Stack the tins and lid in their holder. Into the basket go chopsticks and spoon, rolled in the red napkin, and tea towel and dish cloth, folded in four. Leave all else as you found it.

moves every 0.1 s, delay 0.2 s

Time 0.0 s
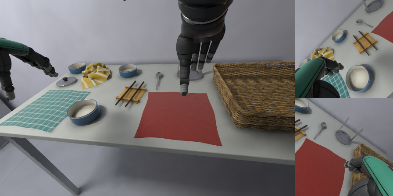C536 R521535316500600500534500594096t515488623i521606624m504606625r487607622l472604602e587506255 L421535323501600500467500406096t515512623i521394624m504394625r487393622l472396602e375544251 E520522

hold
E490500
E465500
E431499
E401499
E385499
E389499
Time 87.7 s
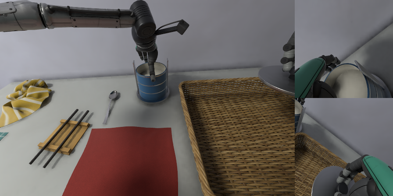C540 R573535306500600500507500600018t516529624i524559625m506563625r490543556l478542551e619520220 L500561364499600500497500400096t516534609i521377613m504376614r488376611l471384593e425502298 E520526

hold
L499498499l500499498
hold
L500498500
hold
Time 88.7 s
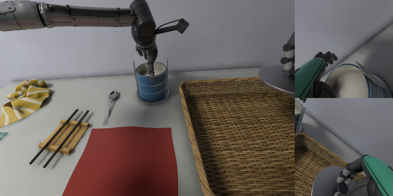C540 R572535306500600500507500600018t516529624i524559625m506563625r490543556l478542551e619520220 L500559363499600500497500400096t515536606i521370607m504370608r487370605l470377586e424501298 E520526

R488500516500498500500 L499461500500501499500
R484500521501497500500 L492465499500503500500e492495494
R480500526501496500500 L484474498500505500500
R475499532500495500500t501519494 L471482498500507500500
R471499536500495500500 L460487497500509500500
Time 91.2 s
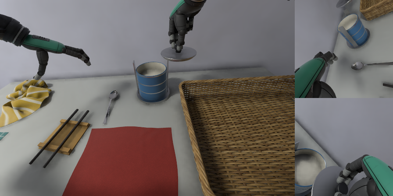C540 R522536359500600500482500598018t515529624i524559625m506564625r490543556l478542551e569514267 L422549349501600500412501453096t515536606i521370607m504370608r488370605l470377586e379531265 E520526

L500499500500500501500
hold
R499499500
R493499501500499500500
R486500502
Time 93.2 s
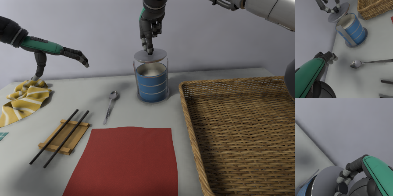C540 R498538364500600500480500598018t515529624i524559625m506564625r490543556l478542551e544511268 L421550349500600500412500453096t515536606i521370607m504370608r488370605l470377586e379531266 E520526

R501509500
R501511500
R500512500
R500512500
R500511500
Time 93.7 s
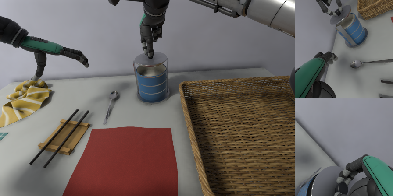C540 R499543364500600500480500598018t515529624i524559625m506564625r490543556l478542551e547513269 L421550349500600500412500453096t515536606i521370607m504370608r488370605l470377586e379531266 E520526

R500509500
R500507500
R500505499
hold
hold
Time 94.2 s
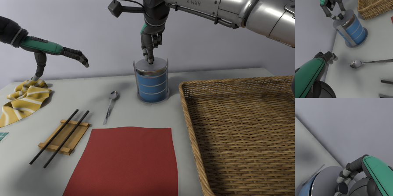C540 R498548364500600500480500598018t515529624i524559625m506564625r490543556l478542551e549515270 L421550349500600500412500453096t515536606i521370607m504370608r488370605l470377586e379531266 E520526

R500499500
hold
hold
R500501499
R500502499
R500504500
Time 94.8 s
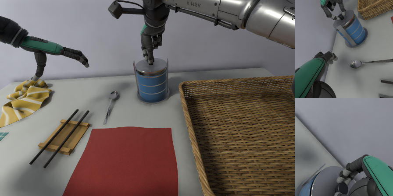C540 R498548364500600500480500598018t515529624i524559625m506564625r490543556l478542551e549515270 L421550349500600500412500453096t515536606i521370607m504370608r488370605l470377586e379531266 E520526

R500505500
R499506499
R500506499
R500504500
R500502500
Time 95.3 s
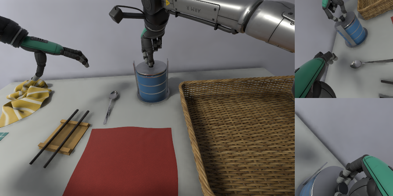C540 R498551364500600500480500598018t515529624i524559625m506564625r490543556l478542551e550516270 L421550349500600500412500453096t515536606i521370607m504370608r488370605l470377586e379531266 E520526

hold
hold
R500502499
R500504499
hold
R500503500499499500500
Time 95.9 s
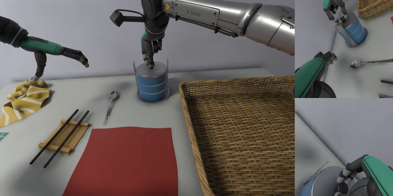C540 R498552364500600501480499598018t515529624i524559625m506564625r490543556l478542551e550516270 L421550349500600500412500453096t515536606i521370607m504370608r488370605l470377586e379531266 E520526

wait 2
Rt501514496i499495499m500492497
R500502500t500505499i500498500m500497499
R500501500t500499500i500501500m500501500
R500500500t500499500m500501500
R500499499t500498500i500502500m500502500 L500500500
R500498499t500498500i500503500m500502500
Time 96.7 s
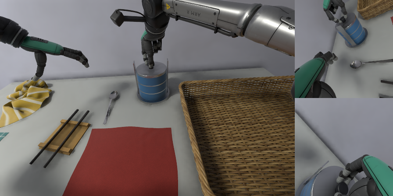C540 R498552364500600500479500598021t515527624i525560625m506565625r490543556l478542551e550517270 L421550349500600500412500453096t515536606i521370607m504370608r488370605l470377586e379531266 E520526

Rt500495500i500508500m500505500r500499501l500499501
R500499500t500490500i499514500m500510500r500499502
Rt500488500i499516500m500512500r500498506l500499504
Rt500492500r500499504l501497505
Rr500499506l501498506
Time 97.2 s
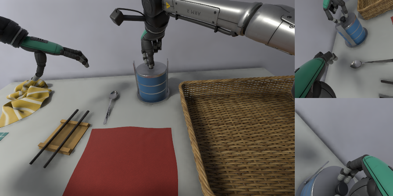C540 R498552364500600500479500598038t515520624i524572626m506573626r490542557l478541552e550516270 L421550349500600500412500453096t515536606i521370607m504370608r488370605l470377586e379531266 E520526

R500495500r500499505
R500485500l500501503
R500474499l500500502
R501468498
R507470495500501500500
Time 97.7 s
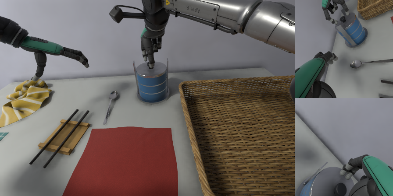C540 R498548364500600500479500598051t515514624i524580625m506580626r490540565l478539559e547514270 L421550349500600500412500453096t515536606i521370607m504370608r488370605l470377586e379531265 E520526

R519477488500502500500
R530485480500503500500
R538489474500504500500
R541491471500504500500
R541492470499503500500
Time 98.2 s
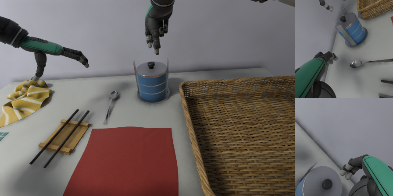C540 R507535358500600501483499598051t515514624i524580625m506580626r490540566l478539560e563507266 L421550349500600500412500453096t515536606i521370607m504370608r488370605l470377586e379531265 E520526

R539495470499503500500
R536498470499503500500
R535501470499503500500
R534501469499504500500
R534501469499504500500
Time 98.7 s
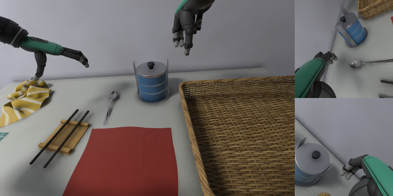C540 R527532342500600501489499599051t515514624i524580625m506580626r490540566l478539560e588506255 L421550349500600500412500453096t515536606i521370607m504370608r488370605l470377586e379531266 E520526

R534502469498504500500
R534502468498504500500
R533502468499504500500
R533502467499504500500e526503466
R533502467499503500500
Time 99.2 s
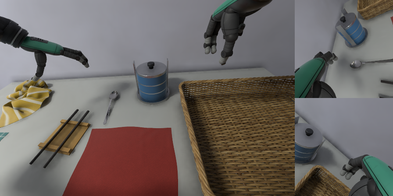C540 R545533326500600501496499600051t515514624i524580625m506580626r490540566l478539560e605508240 L421550349500600500412500453096t515536606i521370607m504370608r488370605l470377586e379531266 E520526

R530502469499503500500
R527502473499503500500
R522502478499503500500
R516502483
R509501489
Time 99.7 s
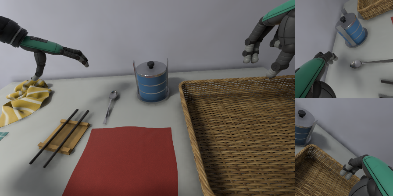C540 R561534310500600501502499600051t515514624i524580625m506580626r490540566l478539560e616512223 L421550349500600500412500453096t515536606i521370607m504370608r488370605l470377586e379531266 E520526

R504501495
hold
R500500500500501500500
hold
hold
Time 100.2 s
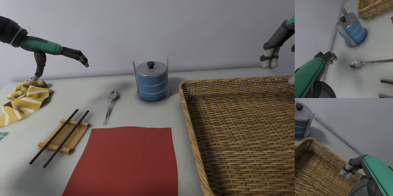C540 R565535306500600500503500600051t515514624i524580625m506580626r490540566l478539560e617513220 L421550349500600500412500453096t515536606i521370607m504370608r488370605l470377586e379531266 E520526

Li500501501
Lt500496505i501505506m501503503r500507504l499498498
Lt502489510i502514512m501510509r499539511l501515512
Lt501482514i502518514m502518514r501578491l505556517
Lt501481511i502516510m502519513r502577462l508579492
Lt502487507i501512506m501515509r502546453l507563461
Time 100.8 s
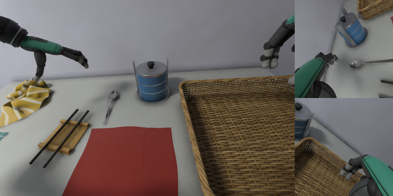C540 R565535306500600500504500600051t515514624i524580625m506580626r490540566l478539560e617513220 L421550349500600500412500453096t516529614i523379616m505376614r487396614l471386595e379531266 E520526

Lt499493503i500507503l503528459
Lm500503501l501505480
Lr501501497l501500497
L503501500500501500500t499494501i500508501m500505499l501499497
L508503499500504500500t500489501i500514501m500510500
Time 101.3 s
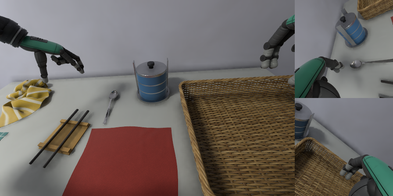C540 R565535306500600500504500600051t515514624i524580625m506580626r490540566l478539560e617513220 L421550349500600500412500453096t515512623i524394624m506394625r489460567l478462562e379531266 E520526

L515506498500506500500t500489501i500514500m500513500
L521509498500508500500t500488500i500512500m500513500l500500499
L524511498500510500500t500488500i500512500m500512500
L525513498500512500500t500488500i500513500m500512500
L526515498500512500500t500487500i500512500m500512500
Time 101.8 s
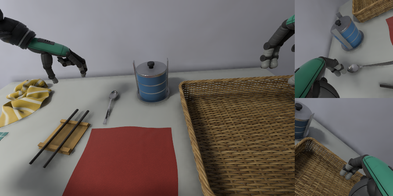C540 R565535306500600500504500600051t515514624i524580625m506580626r490540566l478539560e617513220 L429553348500600500407500462071t515497624i524413625m506410625r490460567l479461560e380529268 E520526

L526516498500512500500t500489500i500505500m500512500
L525517497500512499500t500491500i500504500m500505500
L523518498500511499500t500498500m500504500
L521521498500510500500t500501500i500501500m501500500e506498511
L520525498500510500500t501496499i500503499m500504499r500500499e506500511
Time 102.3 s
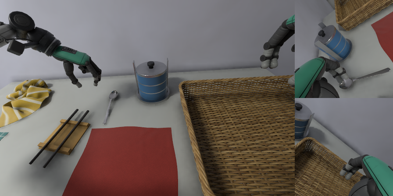C540 R565535306500600500504500600051t515514624i524580625m506580626r490540566l478539560e617513220 L442561347500600500401500484040t515481624i524426625m506425625r490460567l479461559e383525273 E520526

L518526498500509499500t500499500i500501500m500501500
L515523499500508499500t500495500i500502500m500502500
L511520499500506500500t501489498i499505499m500505499r500499498l500500498
L508515499501504500500t500501500i500499500m500500501r500499500l500501500
L505510499500503500500t500504501m500498501r500500501l500500501
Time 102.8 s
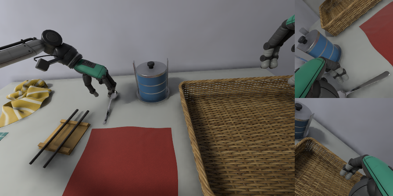C540 R565535306500600500504500600051t515514624i524580625m506580626r490540566l478539560e617513220 L452574347500600500400500501034t515478624i524429625m506428625r490460566l479461559e387524279 E520526

Lt499506501m500497501
hold
L500500500
hold
hold
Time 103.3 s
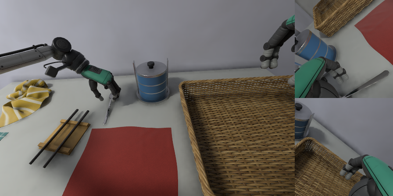C540 R565535306500600500504500600051t515514624i524580625m506580626r490540566l478539560e617513220 L454578346500600500400500504036t515479624i524427625m506427626r490460566l478461560e388524280 E520526

L500502501
L500505501
L500508502
L499510503
L499511503
L500509502
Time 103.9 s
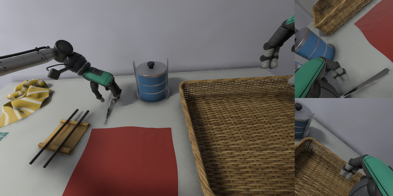C540 R565535306500600500504500600051t515514624i524580625m506580626r490540566l478539560e617513220 L454581348500600500400500504036t515479624i524427625m506427626r490460566l478461560e388525281 E520526

L500506501
L500503500
L500501500
hold
hold
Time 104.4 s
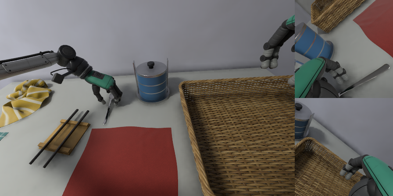C540 R565535306500600500504500600051t515514624i524580625m506580626r490540566l478539560e617513220 L454584348500600500400500504036t515479624i524427625m506427626r490460566l478461560e389525281 E520526

Lt500498500i500501500m500503500
Lt500495500i500504500m500506500
hold
Lt500496500i500504500m500506500
Lt500496500i500504500m500506500
Lt500496500i500504500m500506500
Lt500496500i500504500m500506499
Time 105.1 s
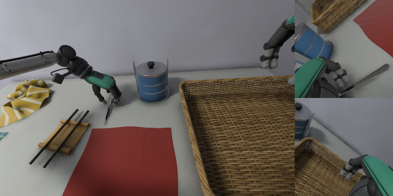C540 R565535306500600500504500600051t515514624i524580625m506580626r490540566l478539560e617513220 L454584348500600500400500504024t515473624i524433625m506436626r490460566l478461560e389525281 E520526

Lt500496500i500504500m500506499
Lt500496500i500504500m500505500
Lt500496500i500504500m500504500
Lt500496500i500504500m500504500
Lt500496500i500504500m500505500
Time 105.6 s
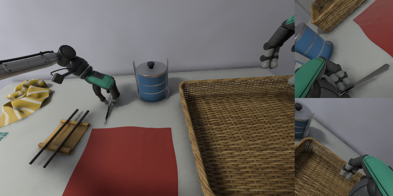C540 R565535306500600500504500600051t515514624i524580625m506580626r490540566l478539560e617513220 L454584348500600500400500504010t515467624i524439625m506444625r490460566l478461560e389525281 E520526

Lt500496500i500504500m500504500
Lt499500500i500504500m500499500
Li500505500m500499499
Li500505500
Lt500498500i500502500
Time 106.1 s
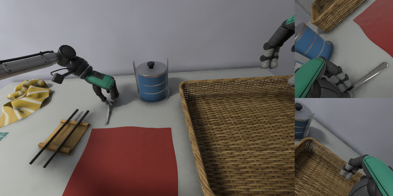C540 R565535306500600500504500600051t515514624i524580625m506580626r490540566l478539560e617513220 L454584348500600500400500504005t515465625i524445625m506446625r490460566l478461560e389525281 E520526

Lt501492498i499501499m500503499r500500499l501500499
Lt501486496i499503498m499505498r500500497l501500497
Lt502484494i498506497m499506497
Lt501486495m499506497r500500497l501500497
Lt501488496r500500497l500500498
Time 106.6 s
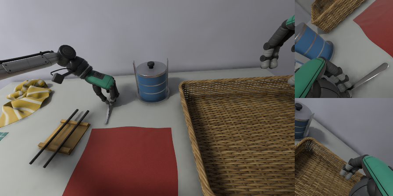C540 R565535306500600500504500600051t515514624i524580625m506580626r490540566l478539560e617513220 L454584348500600500400500504000t515462624i523446625m506447625r490460564l479461558e389525281 E520526

Lt500497499i500502499m500503499r500500497l500500498
Li500501500l500500498
Lr499499499l500499499
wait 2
L499500500r500499500
L499497500
L500494500
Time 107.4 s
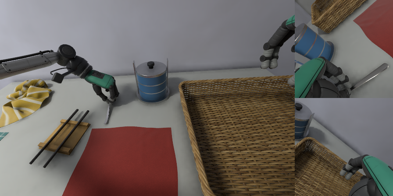C540 R565535306500600500504500600051t515514624i524580625m506580626r490540566l478539560e617513220 L454584348500600500400500504000t516458622i523447625m506448624r490459560l478460555e389525281 E520526

L500491500
L500489500t500497499i500502499
L500488500t499503502i501500501m501500502r500501506l500501505
L500490500t499501502i501502501
L500491500t499499502m500500501
